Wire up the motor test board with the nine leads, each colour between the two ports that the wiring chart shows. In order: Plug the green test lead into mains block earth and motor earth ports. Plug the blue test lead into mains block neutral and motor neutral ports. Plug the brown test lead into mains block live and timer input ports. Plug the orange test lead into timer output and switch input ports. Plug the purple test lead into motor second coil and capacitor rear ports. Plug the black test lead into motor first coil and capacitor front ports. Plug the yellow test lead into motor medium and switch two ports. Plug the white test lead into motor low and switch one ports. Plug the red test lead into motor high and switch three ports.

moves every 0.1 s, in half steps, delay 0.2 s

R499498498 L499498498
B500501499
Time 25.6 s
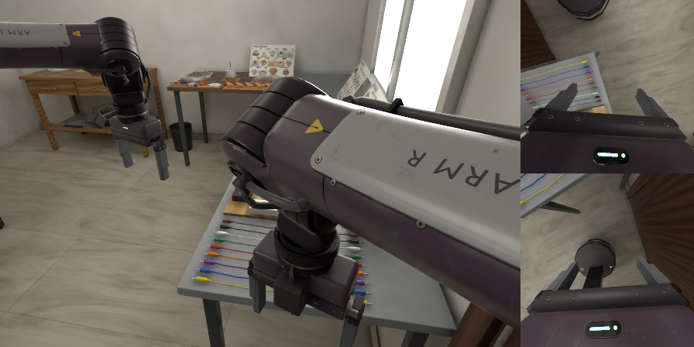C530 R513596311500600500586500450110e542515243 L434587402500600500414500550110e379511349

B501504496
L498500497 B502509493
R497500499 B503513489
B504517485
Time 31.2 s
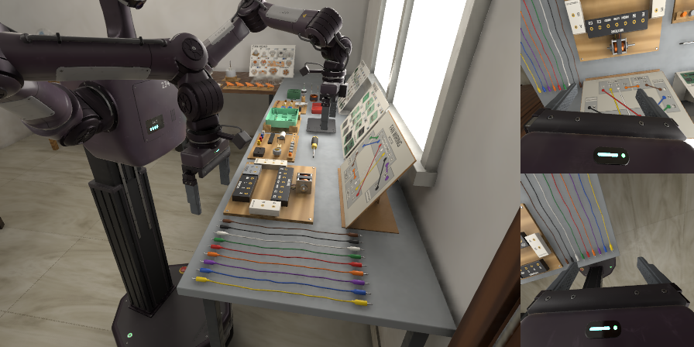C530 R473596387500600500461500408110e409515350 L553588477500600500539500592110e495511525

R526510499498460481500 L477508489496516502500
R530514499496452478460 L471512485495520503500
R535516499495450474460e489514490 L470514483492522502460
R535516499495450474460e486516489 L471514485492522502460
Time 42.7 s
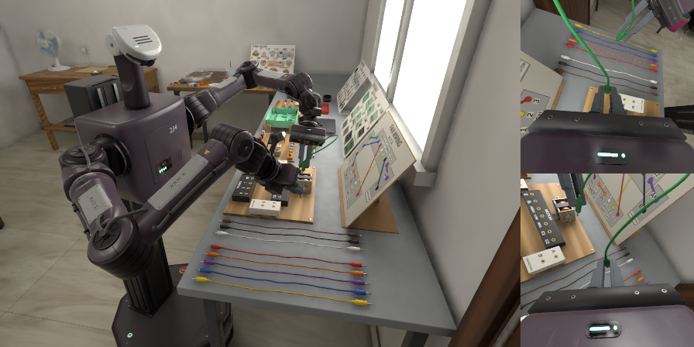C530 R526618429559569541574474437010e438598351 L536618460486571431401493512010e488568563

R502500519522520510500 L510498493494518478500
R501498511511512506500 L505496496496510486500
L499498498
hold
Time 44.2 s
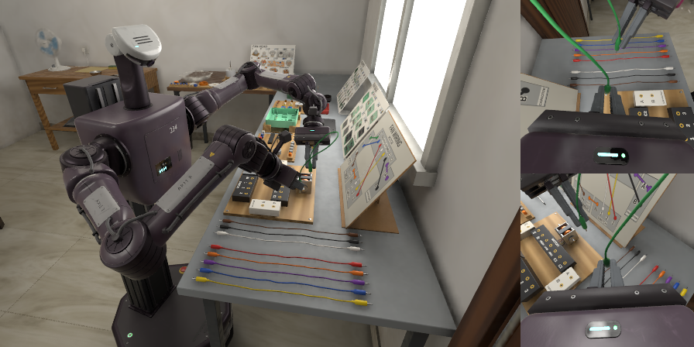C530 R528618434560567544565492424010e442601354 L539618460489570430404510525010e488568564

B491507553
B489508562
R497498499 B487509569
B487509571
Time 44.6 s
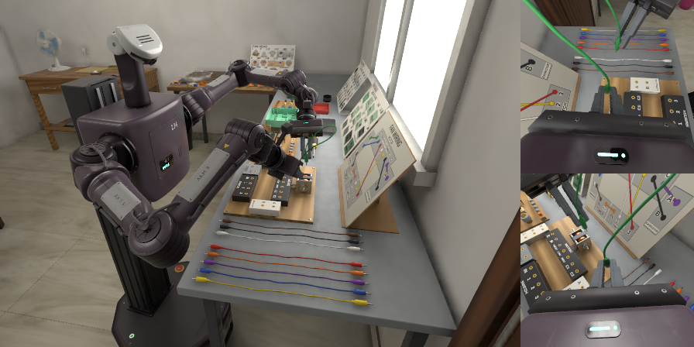C530 R529618456553567552574492434010e457600367 L537618483499570429401511512010e469568581

B487509571
B488508567
B489508561
B491507552
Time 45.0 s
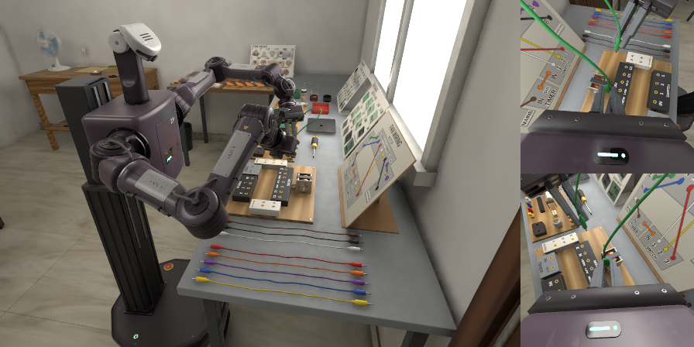C530 R523618495539567563588492454010e473600387 L524618523516570431401511488010e439568600

B493505540
B496503526
R498498496502500500500 B498501512
hold
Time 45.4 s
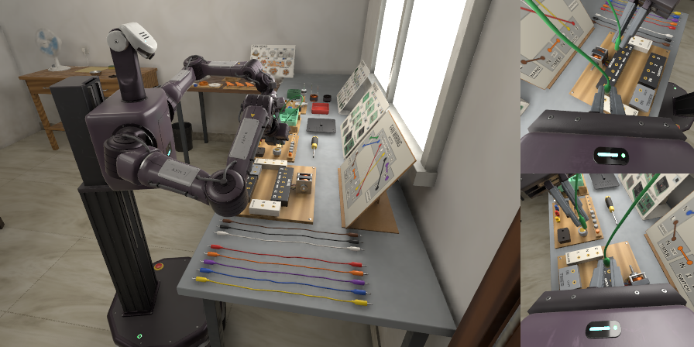C530 R517618513531567567593492465010e481601401 L515618541525570433404511476010e420568607

hold
hold
R496498500
L496498500
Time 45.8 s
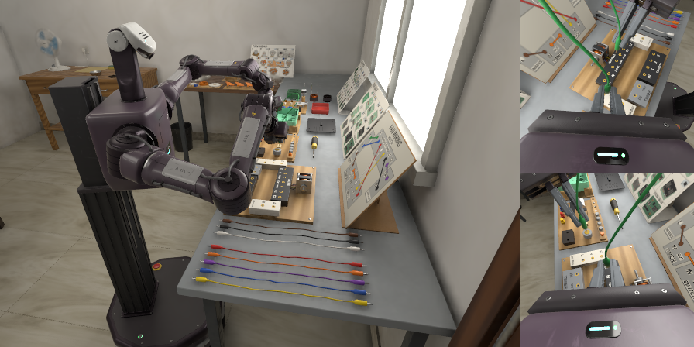C530 R517618514531567568594492465010e481601401 L514618541525570434404511475010e420568607

hold
hold
R509526509500500502500 L509524489500500502500
R522552522500500504500 L520552480500500504500
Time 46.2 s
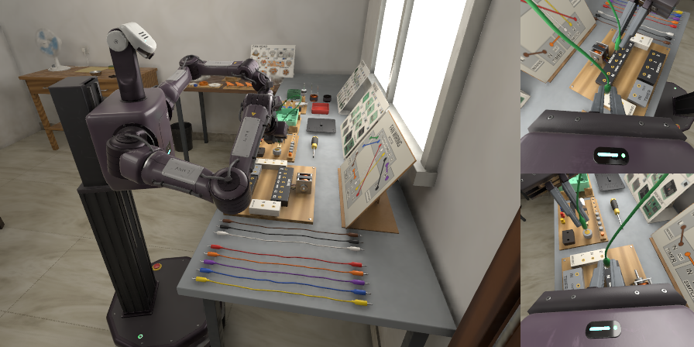C530 R517618514531567568594492466010e481601401 L514618542525570434404511475010e419568607

R535568533499500508500 L531570473497500510500
R539570536497502512500 L533570471497500516500
R524564522497502510500 L520562478497500512500
R505550507499500506500 L505548490498500504500
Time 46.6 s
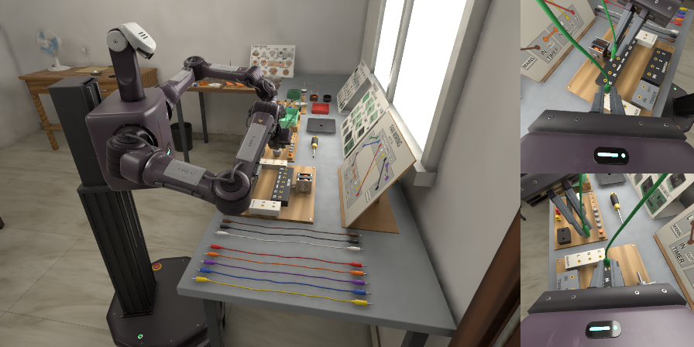C530 R523630520527569567594497466010e482606408 L520630538521571432403504475010e430570603

R496526498 L494526497
hold
R498498498 L498498498
hold
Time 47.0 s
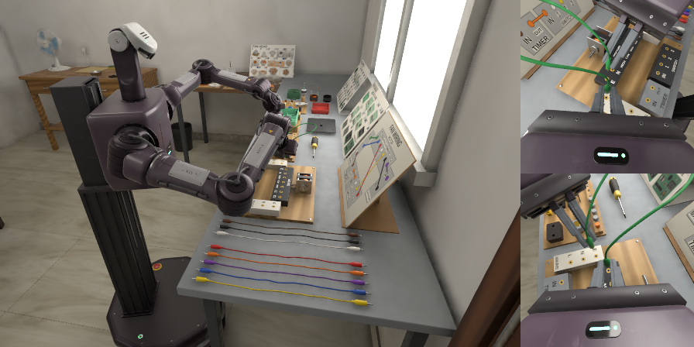C530 R525639522524571566594500466010e482609409 L521639536518570431403500475010e433573603

L498500498500500502500
L498498498
hold
R496496500
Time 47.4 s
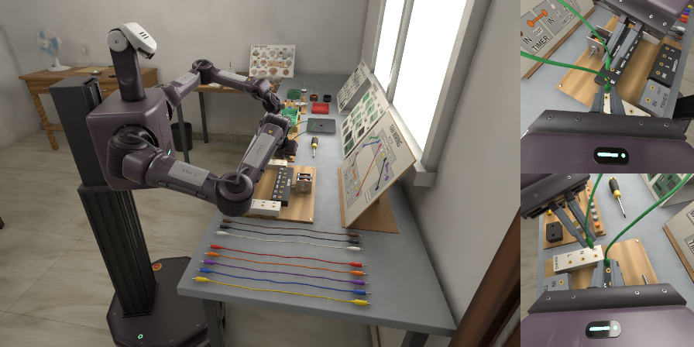C530 R525639522524571566594500465010e482609409 L521639536517570431403499475010e433572603

hold
hold
hold
hold
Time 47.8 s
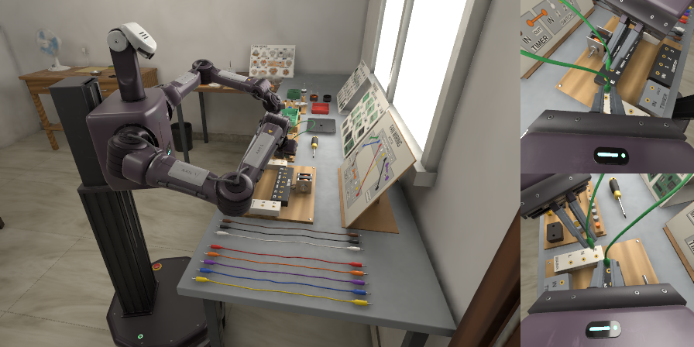C530 R525639522524571566594500465010e482609409 L522639536517570431403500475010e433572602

hold
R498518498 L496518498
R498536496 L496536500
R500538496 L498536500502500500500
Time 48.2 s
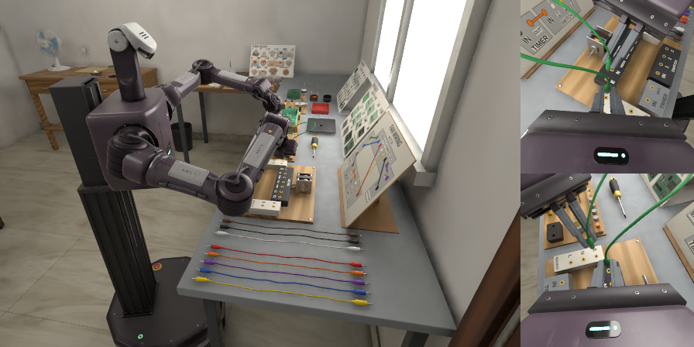C530 R525639522524571566594500466010e482609409 L522639536518570431403500475010e433573603

R498526498 L498524498
R496518498 L498518498
R498512498 L498512500500498498500
R498510498 L498510500
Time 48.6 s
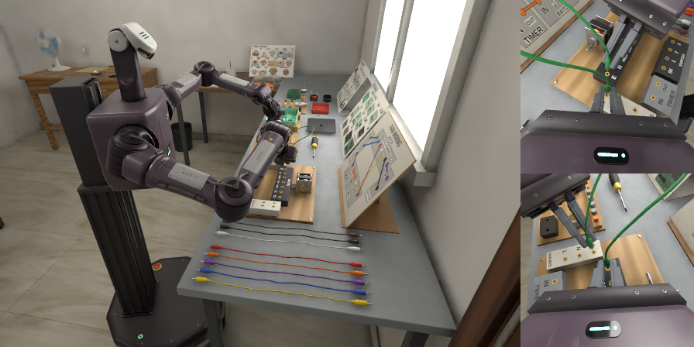C530 R525647522524571566594500466010e481613408 L521647536517571432403500475010e435575602

R498510498 L498510498500500500500
R498510498 L498510498
R498510496 L498510498
hold
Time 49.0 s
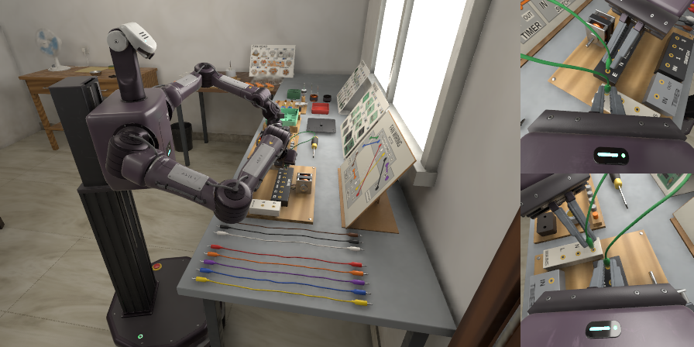C530 R525649522524571567594500466010e480614408 L521649536518571431403500475010e435576602

R498506496
R498506496
hold
hold
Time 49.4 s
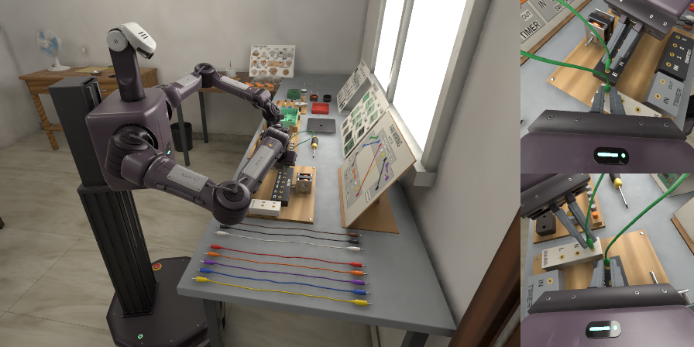C530 R525650522525570567594500465010e480615408 L521650536518570431403500475010e435577602

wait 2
R498510496 L498510500
R498516496 L498516500
R498520496 L498518500
R498520496 L498520498
